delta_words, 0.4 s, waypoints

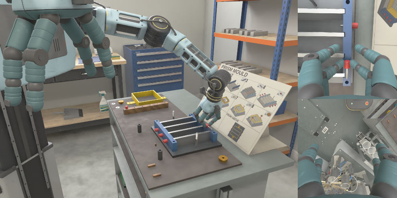R -110 84 288, 0 100 0, 46 0 89, 112, tips 19 -66 131, 19 66 131, -19 66 131, -19 -66 131. L 230 460 879, -11 94 33, 95 0 32, 29, tips 18 22 131, 19 -23 131, -19 -13 129, -19 12 129. Base. Camera 539, -1 37 93, 100 3 0

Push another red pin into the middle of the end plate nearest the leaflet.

R right 0 L right 5 up 11 away 4 tipnear 1 cw 8 open 1t500500500i500500500m500514494r500487494 B500500500
